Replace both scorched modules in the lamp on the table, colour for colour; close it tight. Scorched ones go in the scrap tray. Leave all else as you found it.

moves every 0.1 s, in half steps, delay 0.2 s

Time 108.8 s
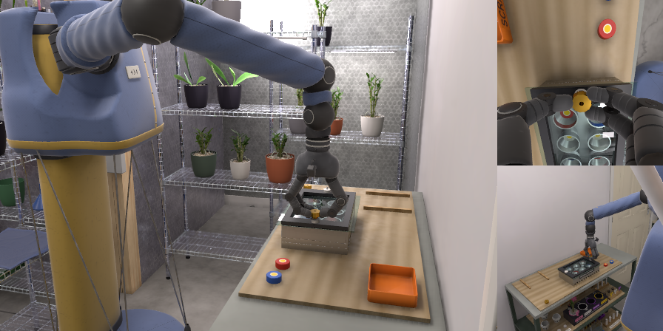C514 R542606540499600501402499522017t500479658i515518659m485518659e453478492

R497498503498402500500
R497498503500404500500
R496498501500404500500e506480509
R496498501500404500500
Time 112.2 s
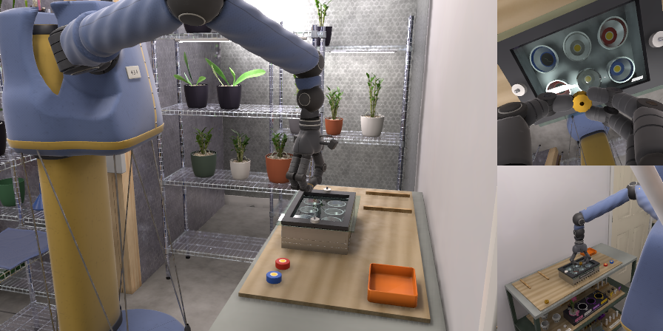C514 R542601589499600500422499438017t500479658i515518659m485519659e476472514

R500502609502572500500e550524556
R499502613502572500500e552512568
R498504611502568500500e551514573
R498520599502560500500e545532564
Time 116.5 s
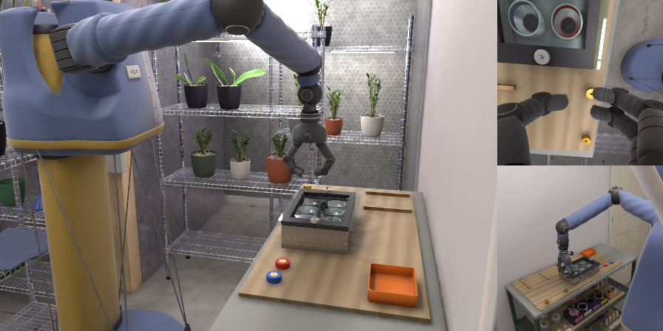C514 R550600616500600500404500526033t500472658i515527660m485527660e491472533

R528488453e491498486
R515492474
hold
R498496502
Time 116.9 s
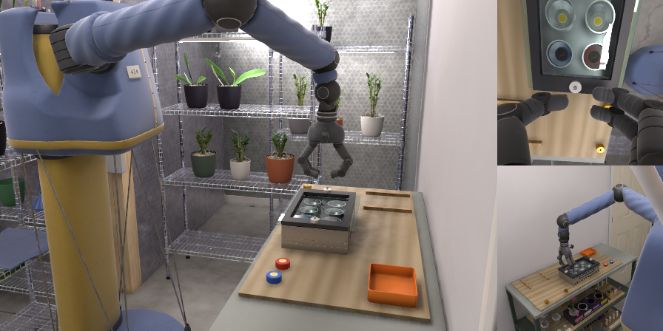C514 R559598602499600501404499526033t500472658i515527660m485527660e488470530

hold
R498498502
R498514502
R501530504
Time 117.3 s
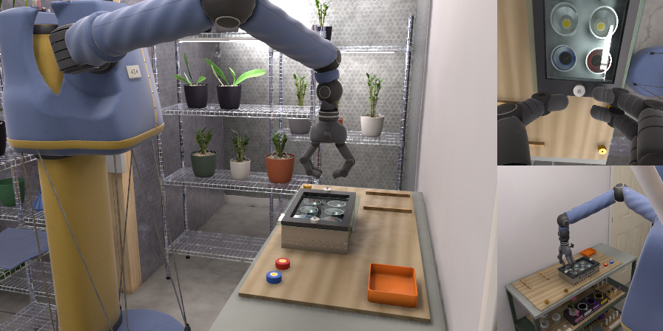C514 R559598602500600500404500526033t500472658i515527660m485527660e488470530

R501538506
R501536506
R498530502
R498524500
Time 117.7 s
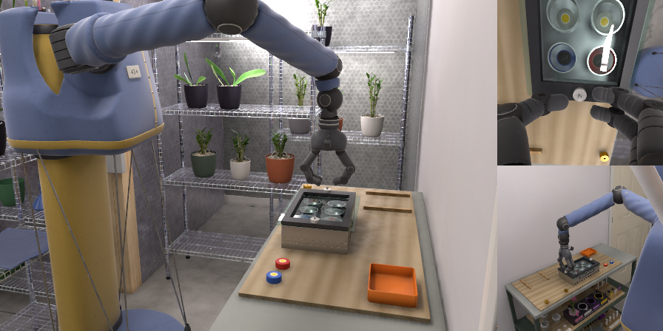C514 R559606602500600500404499526033t500472658i515527660m485527660e490476531

R497514503
R498504502
R498498502
Ri500501500
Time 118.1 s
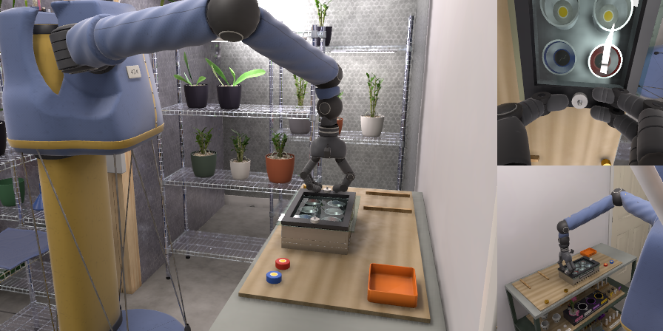C514 R559609602500600500404500526032t500472658i515526660m485527660e490478531

hold
R498500502
R498504502
Rm500501501
Ri500501501
Rt500500501
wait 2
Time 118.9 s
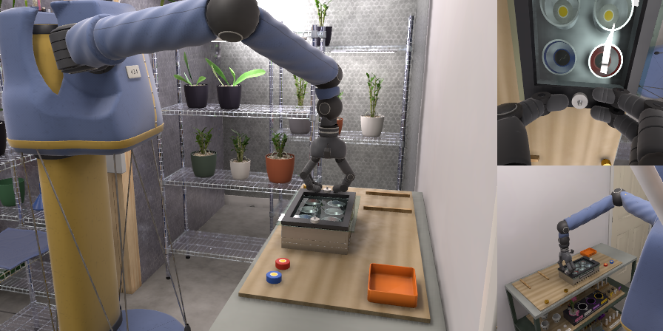C514 R559610602500600500404500526032t500472658i515527660m485527660e490478531

R498498502
R498492502i500501502m500501502
hold
Ri500499500
Ri500499499m500499499
hold
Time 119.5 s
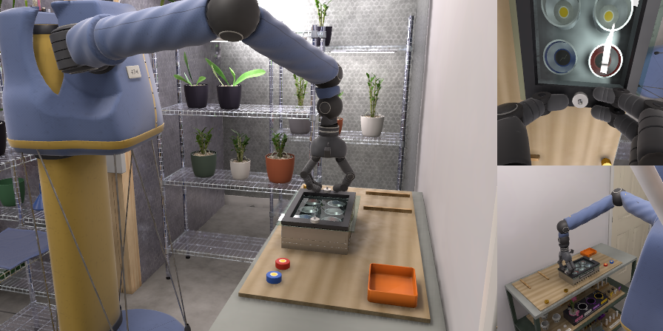C514 R559609602500600500404500526033t500472659i515527661m485528661e490478531

R498496502t500503499i500497499m500496499
Rt500505500i500495500m500495500
Ri500495500m500495500
Rt500503500i500495500m500495500
Rt500503500i500495500m500495500
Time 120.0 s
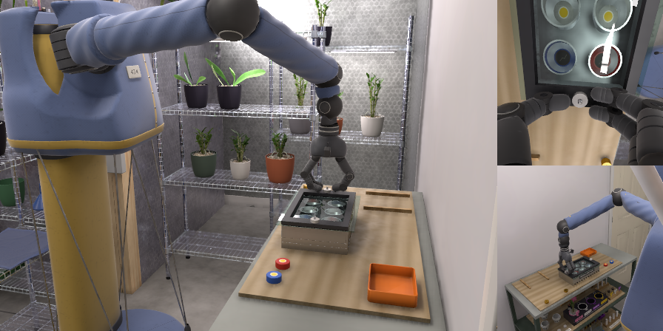C514 R559609602500600500404500526024t500476659i515522660m485522660e490478531

Rt500503500i500495500m500495500
Rt500503500i500495500m500495500
Rt500504500i500495500m500495500
Rt500501500i500495500m500495500
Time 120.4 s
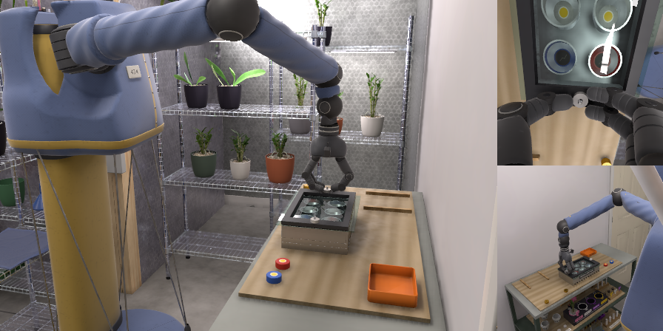C514 R559609602500600500404500526016t500479659i515517660m485517660e490478531

Rt500499499i500495500m500495500
Rt500501499i500499499m500499499
Rt500504498i500499499m500499498
Rt500505498m500499498
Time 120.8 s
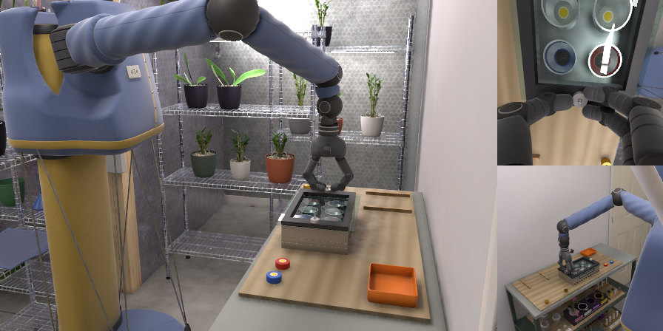C514 R559609602500600500404500526013t500478659i515513661m485514661e490478531

R498488502
R498480502i500497499m500496499
R498472502t500504498i500497498e498484502
R498468500500502500500i500496498m500495498
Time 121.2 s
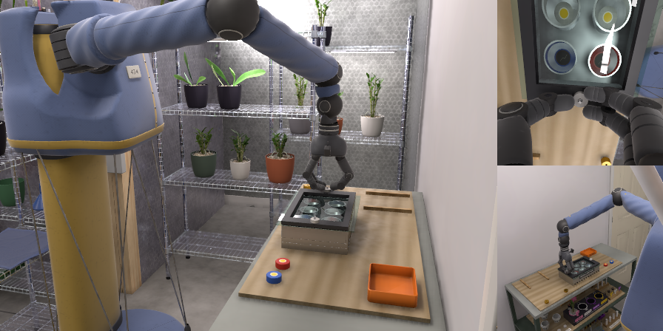C514 R559607602500600500404500526012t500480658i515514660m485515660e490477530

R515464495500516500500
R538464485500534500500t500506498i500495498
R563480478500560500500
R577498470500584500500
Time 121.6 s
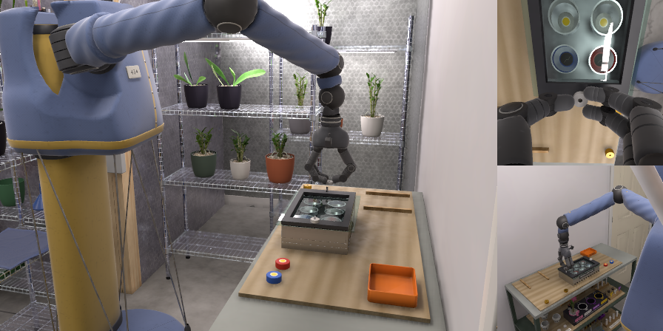C514 R565599600500600501410500544011t500480659i515514661m485515661e490473531

R582508471500594500500e525538531
R579510470498596500500e529516545
R579506470498596498500e529518547
R580506472497596497500e531538548
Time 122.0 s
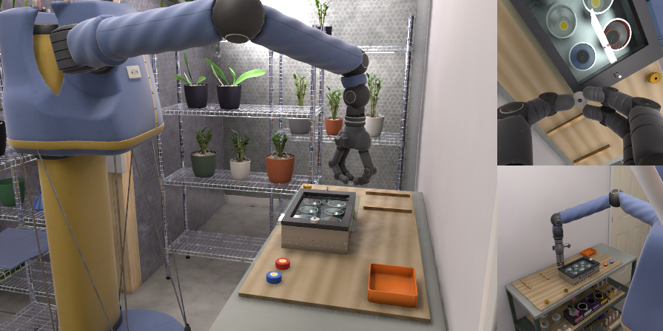C514 R581601593499600501453498588011t500480659i515513660m485515661e495479537

R578524472498590498500e532560550
R568548472498578498500e534562558
R546574484498550498500e530554551
R520588496499518496500e518550533
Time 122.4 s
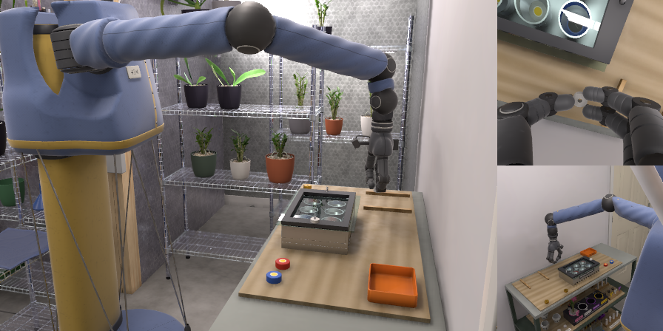C514 R598608586498600501519499598011t500480659i515513660m485515661e501489548

R502580502
R497558503
R496540501
R497528503
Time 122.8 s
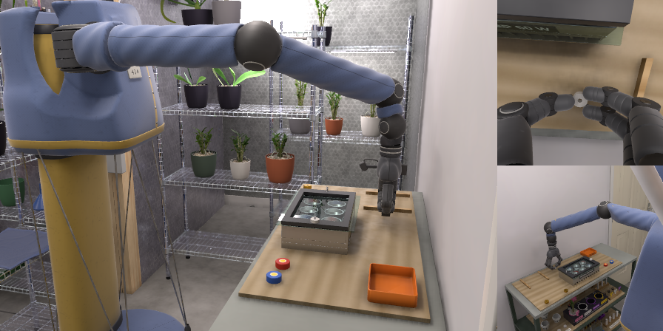C514 R601624585499600501527499596011t500480659i515513660m485515661e504498553

R498514502
hold
hold
Rt500505497i500497498
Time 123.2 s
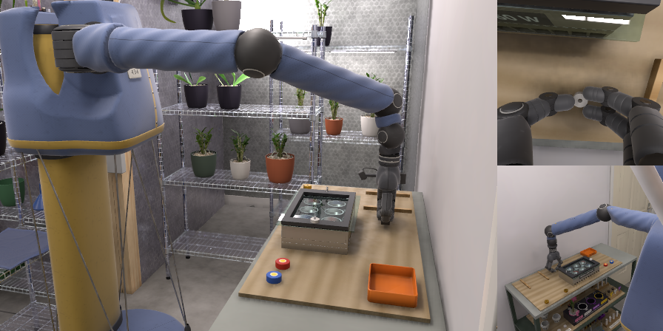C514 R601628585500600501527499596011t500481659i515513660m485515661e504500553

Rt500502499i500499499m500498499
Rt500499500i500501500m500501500
Rt500498500i500502500m500502500
Rt500496500i500504500m500503500
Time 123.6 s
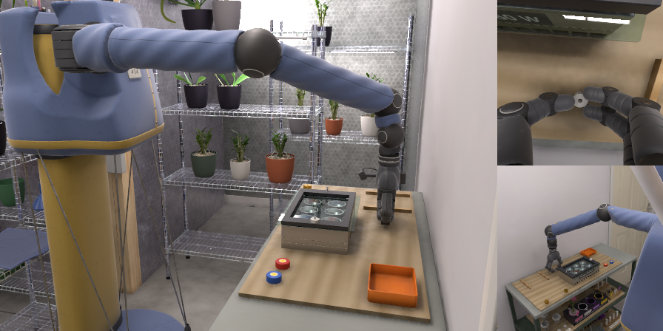C514 R601628585500600501527499596011t500481659i515513660m485516661e504500553

Rt500495500i500506500m500505500
Rt500491500i500512500m500511499
Rt500494500m500509499
hold
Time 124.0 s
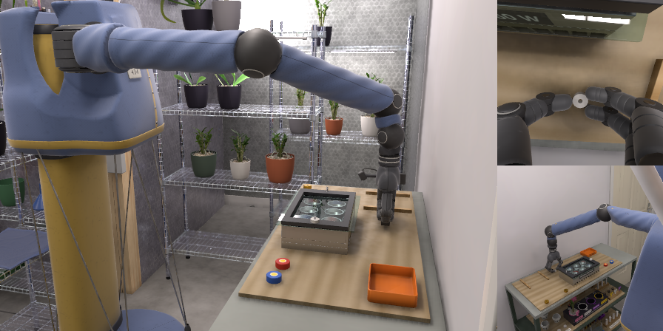C514 R601629585500600501527499596024t500474659i515520660m485521661e504500553

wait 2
Rt500501500
hold
R498482502
R498462502
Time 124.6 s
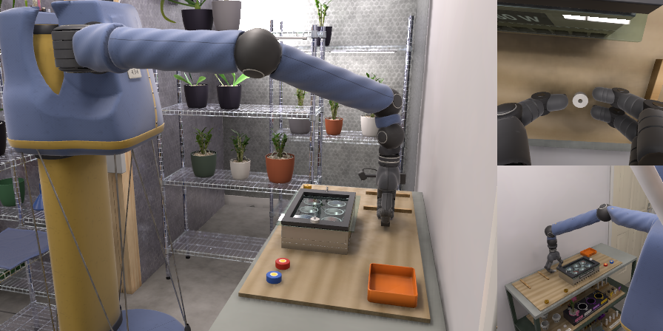C514 R601629585500600501527499596033t500471659i515527660m485527660e504500553

R498432502
R496408501
R479402490500490500500e487438478
R461410474498474500500e477434460
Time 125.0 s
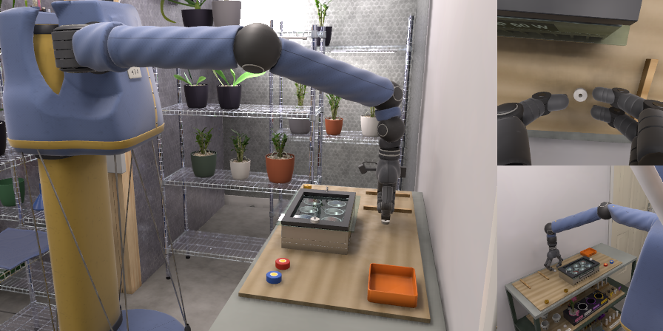C514 R601618585501600501527499596033t500472659i515527660m485527660e502493550

R436436455498456502500e461442435
R419466440500440502500
R409492432500432502500
R406492429500426502500
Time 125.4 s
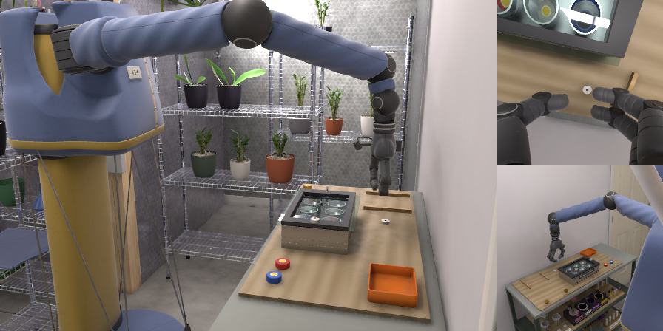C514 R589602576501600500496500600033t500472659i515527660m485527660e493478535

R407490431501422504500e436462424
R407488433500422502500e436458433
R405488435500424502500e431472429
R405490433500426502500e425500423
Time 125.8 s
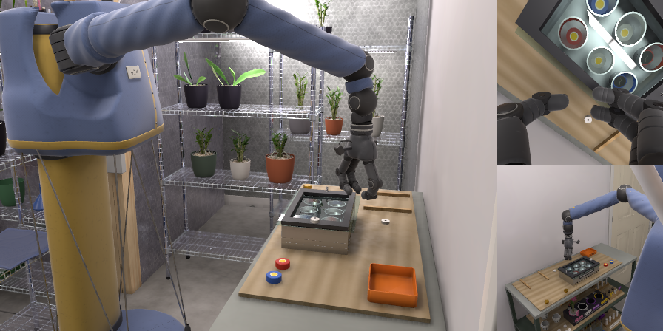C514 R571601562501600500448500585033t500472659i515527660m485527660e477468516

R409492432498430502500e424504427
R414490435498438502500e429492440
R429490450500454502500e443488457
R449492464500470502500e455504465
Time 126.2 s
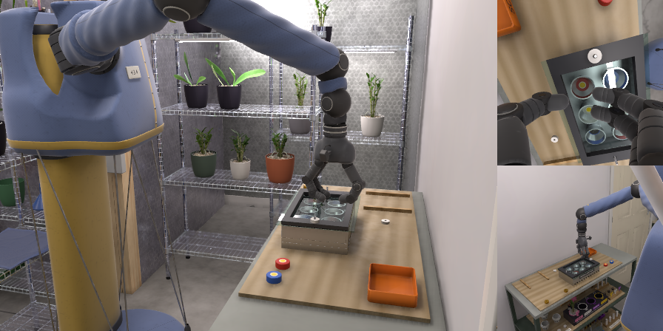C514 R548599545501600500408501540033t500472659i515527660m485527660e459466500

R471496482498486502500e477516479
hold
R498498502
hold
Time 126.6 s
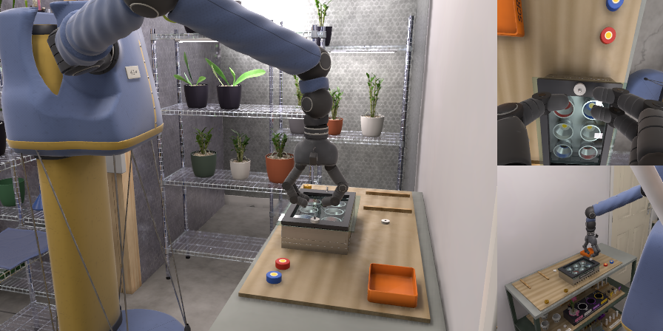C514 R541598540500600500404500527033t500472659i515527660m485527660e453466494

R497498503500500500500
R498510500
R500524502
R500532502
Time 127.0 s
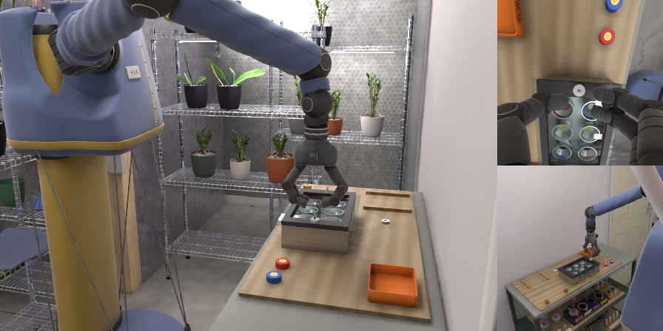C514 R541599540500600500404500527033t500472659i515527660m485527660e453467494

R500530502
R498526502
R498522502
R498512502
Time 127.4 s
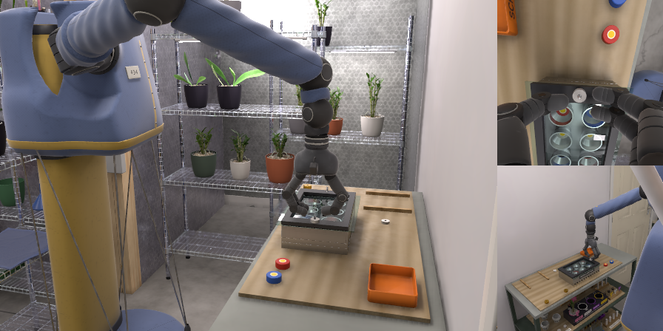C514 R542607540500600500404500527033t500472659i515527660m485527660e455471495

hold
hold
hold
hold
Rt500505500i500495500m500495500
